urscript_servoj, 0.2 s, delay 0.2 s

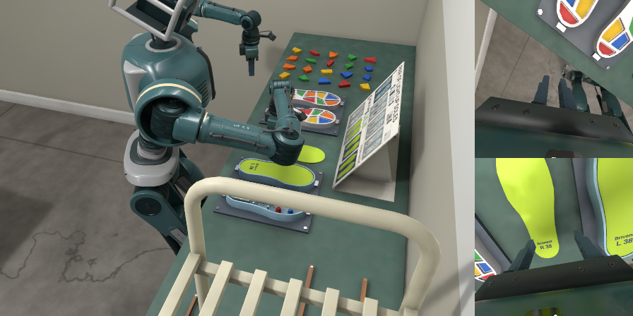R joints 76 12 -90 101 76 -89 114, 373 23 897, 0 0 -100, -43 -90 0, 77. L joints 94 93 -96 129 88 -88 36, 309 380 973, 1 0 -100, 0 -100 0, 20. Torso joints 416. Base. Camera 191 -1176 1850, 2 76 -65, 100 -5 -2
servoj([1.3185, 0.2170, -1.5795, 1.7616, 1.3218, -1.5559, 1.9881]) # right
rq_move(78) # right
servoj([1.6352, 1.6268, -1.6700, 2.2541, 1.5414, -1.5412, 0.6247]) # left
rq_move(209) # left
set_torso([0.416])
set_base([0.000, 0.000, 0.0000])

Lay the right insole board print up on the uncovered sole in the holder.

servoj([1.3152, 0.1415, -1.6003, 1.6239, 1.3187, -1.5234, 1.9490]) # right
servoj([1.6353, 1.6274, -1.6699, 2.2536, 1.5424, -1.5408, 0.6237]) # left
